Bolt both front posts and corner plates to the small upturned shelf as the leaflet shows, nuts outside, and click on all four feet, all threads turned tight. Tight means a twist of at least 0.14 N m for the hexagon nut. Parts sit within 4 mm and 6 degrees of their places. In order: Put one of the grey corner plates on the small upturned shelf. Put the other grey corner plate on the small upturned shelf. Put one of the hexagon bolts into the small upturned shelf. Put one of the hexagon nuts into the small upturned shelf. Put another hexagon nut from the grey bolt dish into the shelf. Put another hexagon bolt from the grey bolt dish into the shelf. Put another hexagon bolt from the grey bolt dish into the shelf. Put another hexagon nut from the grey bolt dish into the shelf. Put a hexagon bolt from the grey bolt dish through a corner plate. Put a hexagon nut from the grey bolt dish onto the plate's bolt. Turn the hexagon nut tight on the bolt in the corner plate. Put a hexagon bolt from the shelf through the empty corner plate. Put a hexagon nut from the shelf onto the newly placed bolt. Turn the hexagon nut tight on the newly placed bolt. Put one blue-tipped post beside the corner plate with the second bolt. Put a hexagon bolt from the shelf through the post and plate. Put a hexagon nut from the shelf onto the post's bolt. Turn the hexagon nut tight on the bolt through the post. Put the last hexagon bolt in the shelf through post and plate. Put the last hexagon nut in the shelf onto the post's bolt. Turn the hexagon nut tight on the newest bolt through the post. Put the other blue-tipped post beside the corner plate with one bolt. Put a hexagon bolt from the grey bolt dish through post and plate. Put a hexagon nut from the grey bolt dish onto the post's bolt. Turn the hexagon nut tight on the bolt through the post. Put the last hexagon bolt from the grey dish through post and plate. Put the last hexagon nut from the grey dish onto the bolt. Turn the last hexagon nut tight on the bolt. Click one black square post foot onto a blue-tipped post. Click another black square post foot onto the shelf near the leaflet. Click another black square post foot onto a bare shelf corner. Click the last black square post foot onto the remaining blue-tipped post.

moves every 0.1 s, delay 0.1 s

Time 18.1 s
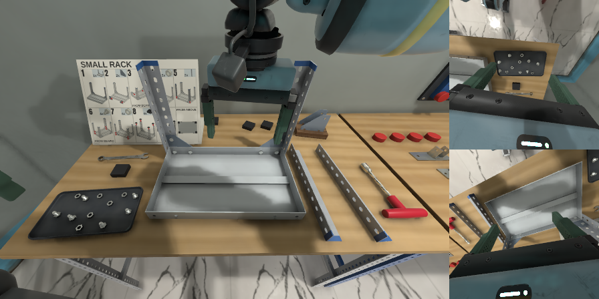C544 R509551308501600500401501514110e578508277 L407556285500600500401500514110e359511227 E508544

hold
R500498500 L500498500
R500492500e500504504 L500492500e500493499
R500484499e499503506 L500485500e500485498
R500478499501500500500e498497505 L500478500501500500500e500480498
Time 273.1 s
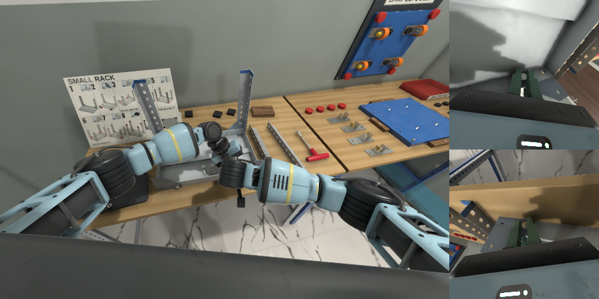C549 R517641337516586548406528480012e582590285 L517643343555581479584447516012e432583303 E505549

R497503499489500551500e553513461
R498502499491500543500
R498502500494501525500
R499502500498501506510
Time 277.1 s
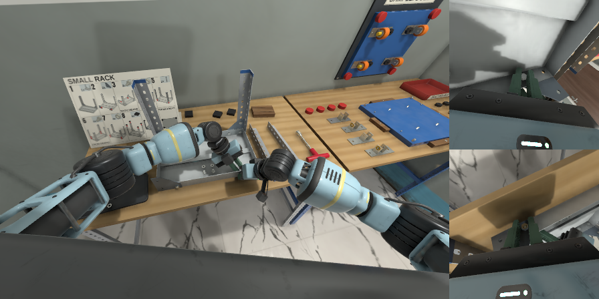C549 R516641337467587537406473479018e600594273 L517642343555581479584448516012e432583302 E505549

R503498501511500450500
R502497501510500458500
R501497501506500475500
hold
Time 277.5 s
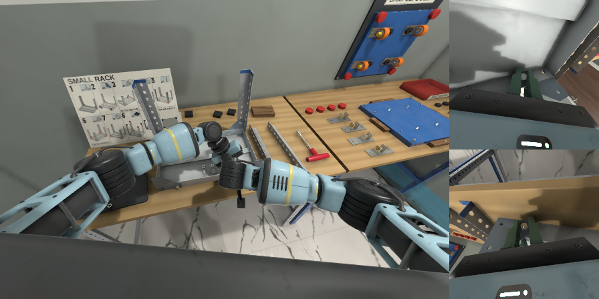C549 R517641337528581551412543481018e576589287 L517643343555581479584448516012e432583302 E505549

R502500501500500499500
hold
hold
R500503500496500517482
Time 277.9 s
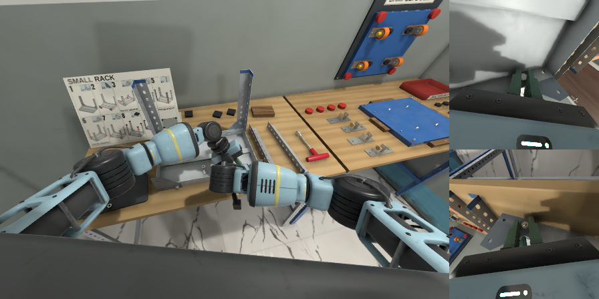C549 R517640337535578553415550482018e573589288 L517643343555581479584448516012e432583302 E505549

R499504499492500534500e548506485
R500504499489500547500e562509474
R498504498487499553500e563514463
R498503498488500551500e553515460
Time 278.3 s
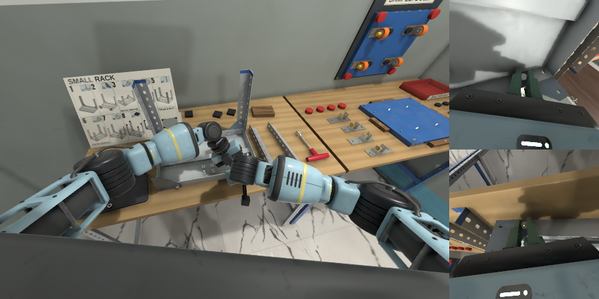C549 R517641337500589545403510479012e588591282 L517643343555581479584448516012e432583303 E505549

R498502498490501543500
R499502499494501526500
R499502499498501507510
R500503499503500485506
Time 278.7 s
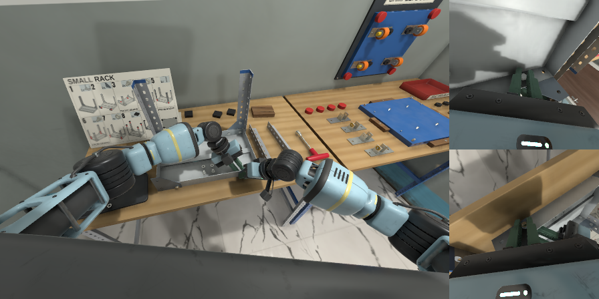C549 R516640337448578534415451481012e605596268 L517643343555581479584448516012e432583303 E505549

R500503499506500467500
R502502501510500455500
R503499502512500449500e444484539
R503498501511500450500
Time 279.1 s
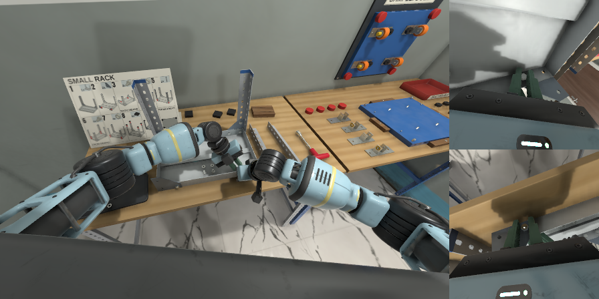C549 R517642336482590541403491478018e595593277 L517643343555581479584448516012e432583302 E505549

R502496501509500457500
R502497500506500474500
R502499500502500493482
R501502500496500515500
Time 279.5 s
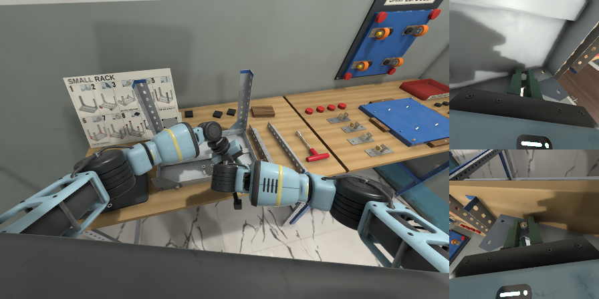C549 R518641337534578553415549482018e574589287 L517643343555581479583447516012e432583302 E505549

R499503499492500533500e545505486
R499504499489500546500
R498504499487500553500
R498503498488500551500
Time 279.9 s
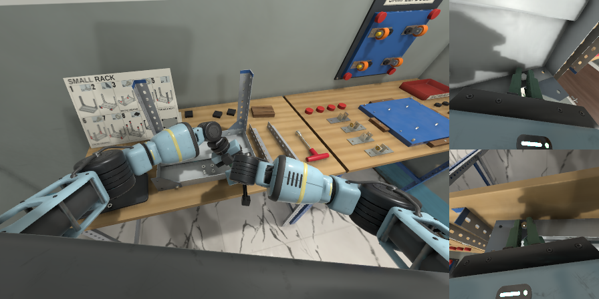C549 R517641337499589545403510479012e589591282 L517643343555581479584447516012e432583303 E505549

R498502498491501542500e536511467
R499501499494501524500
R499502499498501506510
R500503499503500485506
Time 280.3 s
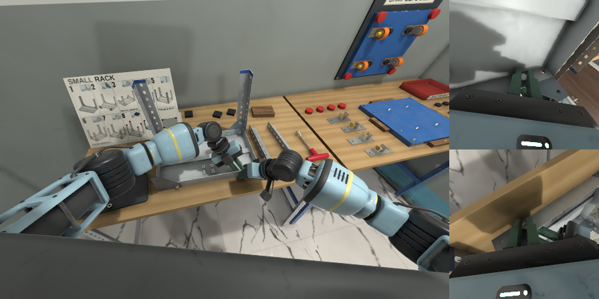C549 R516640337448578534415451481012e605595269 L517643343555581479584448516012e432583303 E505549

R500502500507500468500
R502502501509500455500
R502499501511500448500
R502497501512500450500e438485534
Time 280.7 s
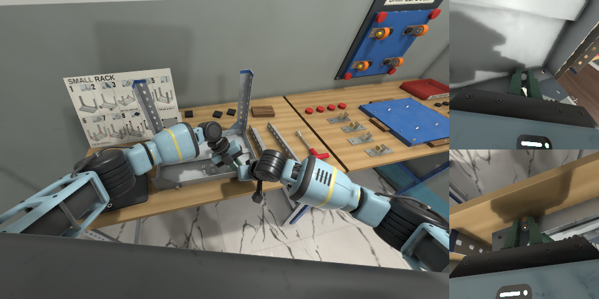C549 R517642337482590540403490478018e595593277 L517643343555581479584448516012e432583302 E505549

R502496500510500458500
R501497500506500475500
R500499500501500493482
R500501500496500515500
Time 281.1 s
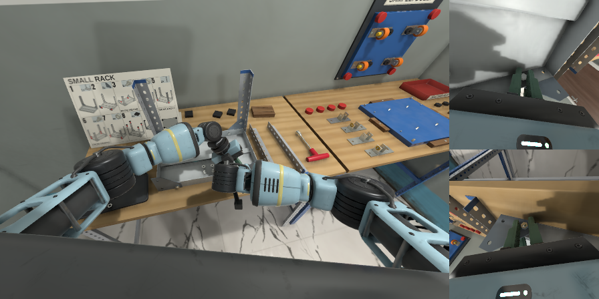C549 R518641337533578552415549481018e574589288 L517643343555581479583447516012e432583302 E505549

R499503499492500533500
R499504499490500546500e560511474
R498503499488500552500e562512465
R498503498488500550500
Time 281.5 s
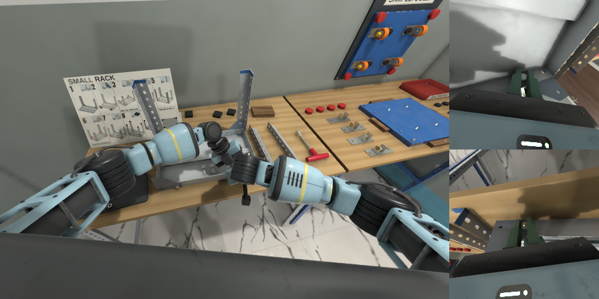C549 R517641337499589545403509479012e589591282 L517643343555581479584448516012e432583303 E505549

R498502498490501542500
R499501499495501525500
R499501499498501506510
R500502499502501485506
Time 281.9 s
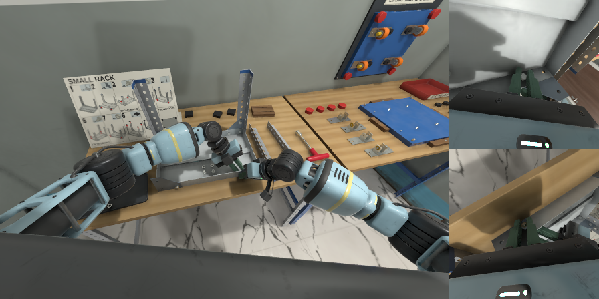C549 R516640337447578534415451481012e605596268 L517643343555581479584448516012e432583302 E505549

R500503499506500467500
R501502501510500454500e458486537
R502499502512500448500
R502497501512500450500
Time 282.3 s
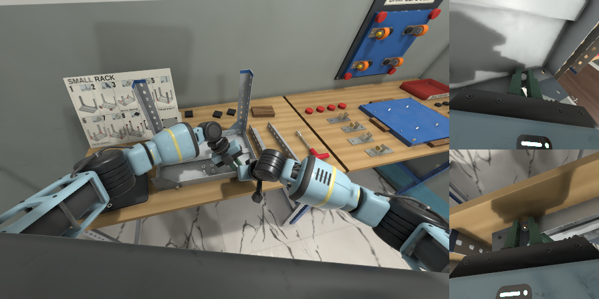C549 R517642337483590540403491479018e595593278 L517643343555581479584448516012e432583302 E505549

R501497500510500458500
R501497500506500475500
R501499500502500490500
Re497496503
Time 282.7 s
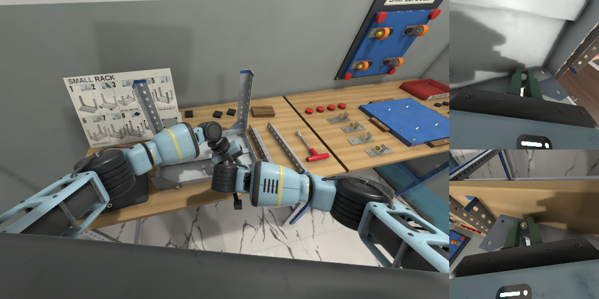C549 R518641337533578552415549482018e574589287 L517643343555581479583447516012e432583302 E505549

hold
hold
hold
R501501500
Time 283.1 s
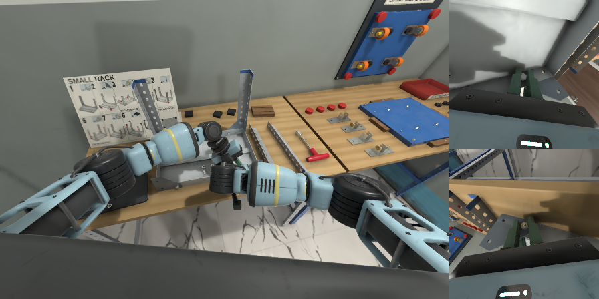C549 R517641337535578553416550482018e573588288 L517643343555581479584447516012e432583302 E505549

R501501499499500502482
R501503499497500512500
R500504499495500524500
R499505499493500533500
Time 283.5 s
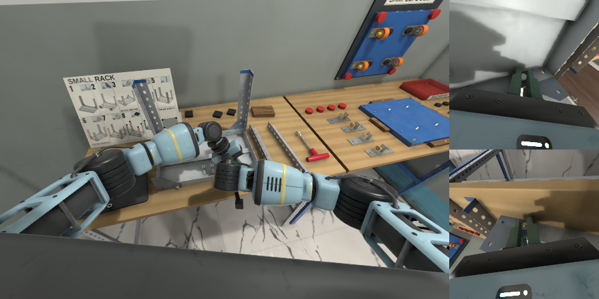C549 R518641337525583550410539481012e576589287 L517643343555581479584447516012e432583302 E505549

R499504499492500535500
R499504499494500523500
hold
R500504499499501501500
